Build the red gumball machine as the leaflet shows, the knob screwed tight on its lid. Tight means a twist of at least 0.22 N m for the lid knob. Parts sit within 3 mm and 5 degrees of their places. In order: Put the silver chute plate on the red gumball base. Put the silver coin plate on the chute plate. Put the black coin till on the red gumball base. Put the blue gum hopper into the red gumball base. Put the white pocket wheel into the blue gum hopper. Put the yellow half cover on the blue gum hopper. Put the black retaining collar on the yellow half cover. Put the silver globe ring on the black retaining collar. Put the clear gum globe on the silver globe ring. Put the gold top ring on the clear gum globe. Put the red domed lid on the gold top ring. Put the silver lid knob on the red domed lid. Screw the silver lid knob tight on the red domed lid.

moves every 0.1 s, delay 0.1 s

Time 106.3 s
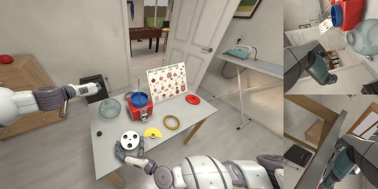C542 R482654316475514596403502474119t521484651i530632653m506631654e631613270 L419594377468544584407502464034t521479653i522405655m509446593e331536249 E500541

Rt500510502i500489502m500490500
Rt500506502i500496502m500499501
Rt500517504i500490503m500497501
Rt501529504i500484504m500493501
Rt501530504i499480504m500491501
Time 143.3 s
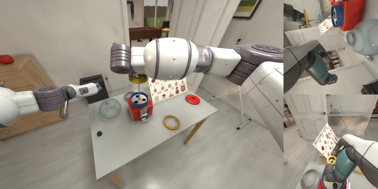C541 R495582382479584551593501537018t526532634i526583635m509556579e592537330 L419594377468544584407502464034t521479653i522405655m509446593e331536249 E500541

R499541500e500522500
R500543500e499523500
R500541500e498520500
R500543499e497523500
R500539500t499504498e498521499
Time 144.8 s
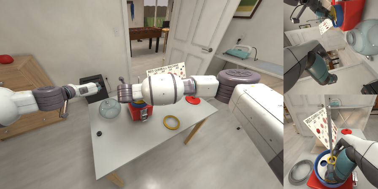C542 R495619382480584551594502534018t525532634i526583635m509556579e589557329 L419594377468544584407502464034t521479653i522405655m509446593e331536249 E500541

R499505500500500500500
R499505500
R500503500
hold
hold
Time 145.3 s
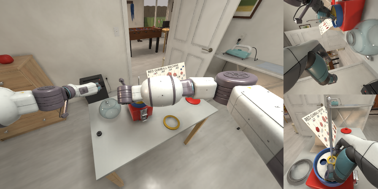C542 R495621382480584551594502534018t525532634i526583635m509556579e589558329 L419594377468544584407502464034t521479653i522405655m509446593e331536249 E500541

hold
R500502500
R500505500
R500507500
R500506500
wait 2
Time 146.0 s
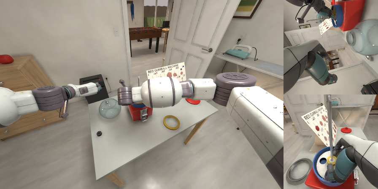C542 R495624382480584551594502534018t525532634i526583635m509556579e589560329 L419594377468544584407502464034t521479653i522405655m509446593e331536249 E500541

hold
Rt500502499i500497499
Rt499500500i500499500
Rt500499500i500501500
hold
R500501500t500498500i500501500
Ri500501500
Rt500494500i499506500m500500501
Rt500492500i499508500m500499506
Rt499492500i499508500m500498509
Rt499492500i499507500m500498509
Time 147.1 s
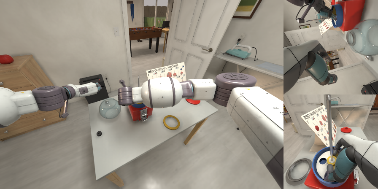C542 R495624382480584551594502534022t525529633i525588634m509555584e589560329 L419594377468544584407502464034t521479653i522405655m509446593e331536249 E500541

R499496497t499491500i499508501m500500507e499495501
R500488493t499490500m500500505e501490501
R502481490t498489501i499507501m500501504
R503478489t498495500i499500500
R504483493t500503500i500496500
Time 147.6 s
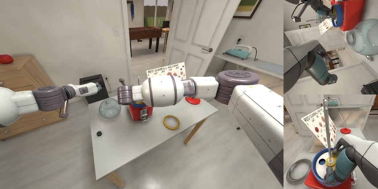C542 R496618379480584551594502534036t524519633i524596635m509554592e591556329 L419594377468544584407502464034t521479653i522405655m509446593e331536249 E500541

R502492497t501506500
R500499500
hold
Rt500501500
Lt500501500i500498500
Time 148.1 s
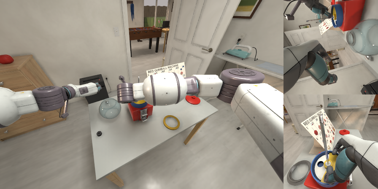C542 R497615378480584551594502534028t524525633i524592635m509555593e592555329 L419594377468544584407502464034t521479653i522405655m509446593e331536249 E500541

Lt500508501i500490501
Lt500520501i500482501
Lt500527500i500472499
Lt500527498i500475497
hold
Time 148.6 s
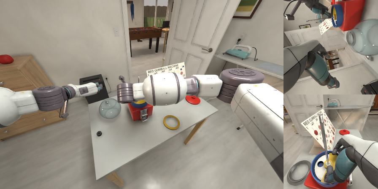C542 R497615378480584551594502534028t524525633i524592635m509555593e592555329 L419594377468544584407502464075t521506654i521376654m509445593e331536249 E500541

hold
hold
hold
R506489495502500500500e509493498 L501502495498498496500t500492501i500503501
R515478491503499501500e518486495 L502504489496495492500t500489501i500507502
R529474490504499502500e535485488 L503505483495492489500t500487501i500510502
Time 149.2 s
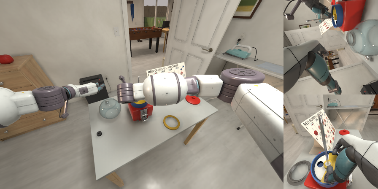C542 R500611376479582553594501535028t524525633i524592635m509555593e595552328 L419595375468548581408506460077t521507653i521373654m509445593e331536247 E500541

R542477491505499502500e546487481 L504508480494491487500t500488500i500510501
R549482495506499502500e553489475 L505510481494490485500t500489500i500510500
R552488499506499502500e555491470 L504512482493490485500t500489500i500510500
R552493501506499502500e555493466 L502513483493490485500t500490497i500510500
R552495502506498502500e553494462 L501514483493490485500t501489490i500511497
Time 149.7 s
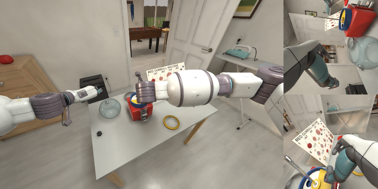C542 R522602374475576560593501537028t524525633i524592635m509555593e622547314 L421601366469564570420522445054t521491653i521389655m509445593e330539244 E500541

R553497502506498502500e551496458 L501515483493490485500t502488483i500510491
R554496503506499502500e549497455 L502515484493491485500t502491483i501510487
R553496503506499503500e546505451 L501516484493490485500t501496490i503509484
R553497503506499503500e545512446 L500516485493490485500t501497495i502504492
R554497502506499502500e540508445 L500516485493490485500i501503493
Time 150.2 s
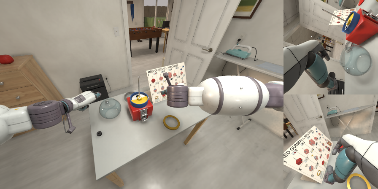C542 R550600376470568567592501539028t524525633i524592635m509555593e648548288 L422610356478580556440534428030t524477634i524406639m509445593e329542239 E500541

R553495502506499502500e535500446 L500516485493490485500t501497499i500500501
R552494501506499502500e531496446 L500518485493490485500t500493498i500506500m500500497
R550492500506499502500e527495447 L499518486493491485500t499500500i501501499m500500501
R541493500505499502500e520496456 L499518486493491485500t500498500i501506495m500500499
R530494500504499502500e513496468 L499519486493490485500t500504501i500497498m500500502
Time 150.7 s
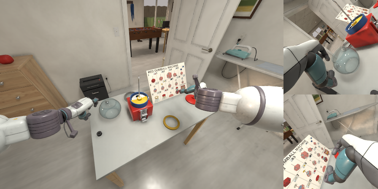C541 R580596377466559573591500542028t524525633i524592635m509555593e664547261 L422620347496591541467538413024t524472633i525411635m509446592e328544235 E500541

R515497500e507497483 L499519486493490485500i499498500
R504499500501500500500e502502494 L499520487493490485500i500497501
Re500501500 L499520488493490485500t500501500
R500501500 L500521488493490485500
L500521487493491485500
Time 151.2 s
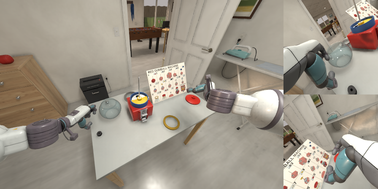C542 R584595377466557574591500542028t524525633i524592635m509555593e666546257 L423630340514594531492532406027t524475633i525409635m509445593e328545232 E500541

L500520488493491485500
R500500500 L500521489493490485500
L501522490493490485500
L501523491493490485500
L502524492493490485500
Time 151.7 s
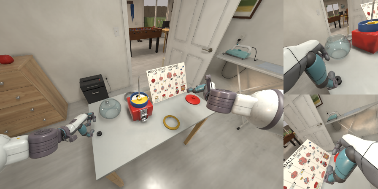C541 R584595377466557574591500542028t524525633i524592635m509555593e665546257 L424641333536590523517518403027t524475633i525409635m509445593e328547231 E500541

L502524494493491485500
L502523496493491486500
L502518498495493489500
L502513500497495492500
L502507500498497496500
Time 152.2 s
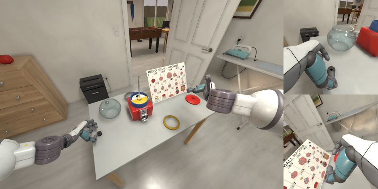C542 R584595377466557574591500542028t524525633i524592635m509555593e666546257 L426652331554582521534501406027t524475633i525409635m509445593e329550235 E500541

hold
hold
L501508502
L503516503
L504518502
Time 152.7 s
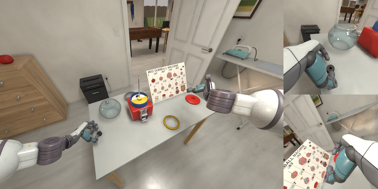C541 R584595377466557574591500542028t524525633i524592635m509555593e665546257 L427656332555581521536499407027t524475633i525409635m509445593e329551239 E500541

L504513502
L502507501
L501502500
Li499500501
hold
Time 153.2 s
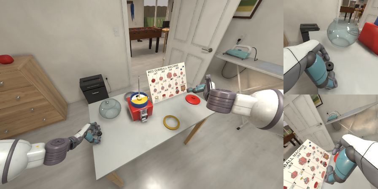C541 R584595377466557574591500542028t524525633i524592635m509555593e665546257 L428660332555581521536499407027t524475633i525409635m509445593e330553242 E500541

hold
L500501499
Lt500498500i500501500
L500501499t500495500i501505500
hold
Lt500496500i501505500
Li500504500
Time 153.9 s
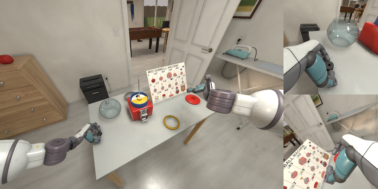C541 R584595377466557574591500542028t524525633i524592635m509555593e665546257 L428660332555581521536499407020t525470633i526414635m509445593e330553242 E500541

Lt499498500i500504500
Lt499498500i500504500
Lt499497500i500504500
Lt499496500i500501500
Lt500498499i501502499m500500499
Lt500495498i501506498m500501496
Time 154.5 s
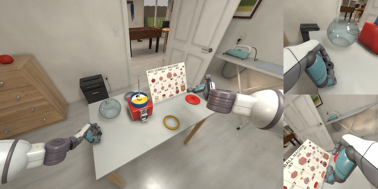C541 R584595377466557574591500542028t524525633i524592635m509555593e665546257 L428660332555581521536499407015t525467633i526418635m509445593e330553242 E500541

Lt500494498i501508497
L500500500t500497499i500504499m500500496
Lt500497499i501504499m500500496
Lm500500496
Lm500500496
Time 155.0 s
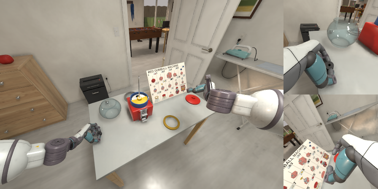C541 R584595377466557574591500542028t524525633i524592635m509555593e665546257 L428660332555581521536499407014t525467633i526419635m509446587e330553242 E500541

Lm500500496
L500498500
L500488500m500500496
L501477501
L506465504500498500500
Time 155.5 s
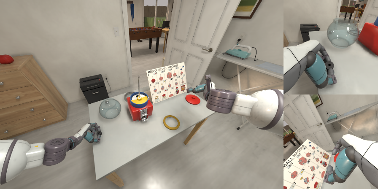C542 R584595377466557574591500542028t524525633i524592635m509555593e666546256 L428657332555581521536499407014t525466633i526419635m509446581e329551239 E500541

L512458508500497500500m500499498
L519456513500496500500t500497499i500505498
L523457516500496500500t500496499i500506498
L525458518500496500500t500494498i501507497m500499499e505493525
L525459519500496500500t500493497i501508497
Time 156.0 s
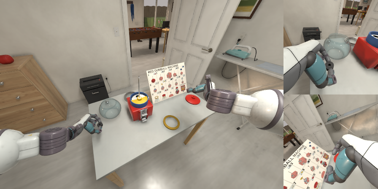C541 R584595377466557574591500542028t524525633i524592635m509555593e665546257 L437634338554581524542499409014t525466633i526419635m509445579e330548243 E500541

L527460519500497500500t500492497i501509497
L527461519500497500500t501491497
L528460520500496500500i502509496e513488540
L528461521500496501500e517485544
L528462521500496501500e518483543
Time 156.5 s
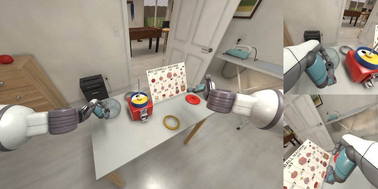C541 R584595377466557574591500542028t524525633i524592635m509555593e666546257 L451613348552581528548499412014t525466633i526420635m509444578e336542263 E500541

L529462521500496500500
L529462521500496500500
L529462520500496500500e524480540
L529462520500496500500e525478538
L529462521501496500500e529478537
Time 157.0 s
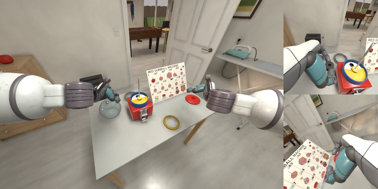C542 R584595377466557574591500542028t524525633i524592635m509555593e666546257 L466592360550581531555499416014t525466633i527420635m509444578e348532284 E500541

L530463522501496501500e530477537
L530463522500496501500e532475534
L530465522500496500500e532478531
L531464522500496500500e533477529
L532467523500496500500e537479529
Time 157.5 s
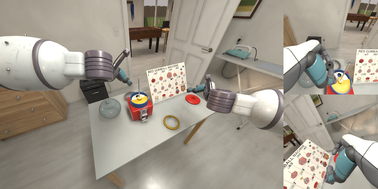C542 R584595377466558574591500542028t524525633i524592635m509555593e665546256 L482572372547581535561499421014t525466633i527420635m509444578e365519302 E500541

L533472523501496500500e537480527
L527494519501497500500
L519510514501497500500
L508522507
L502522502t500494498i500506498
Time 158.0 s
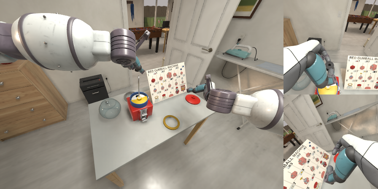C542 R584595377466557574591500542028t524525633i524592635m509555593e665546256 L496567382544581538566499425014t525466633i527420635m509444578e379517313 E500541

L499515500t500497498i500503499
hold
hold
Li501505499
hold
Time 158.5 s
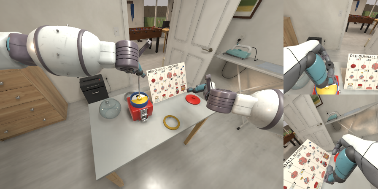C541 R584595377466557574591500542028t524525633i524592635m509555593e665546257 L496572382544581539566500425014t525466633i526419635m509444578e379520314 E500541

hold
L500504500500500501500
L500507500500500503500e503497502
L500507500
L501506500
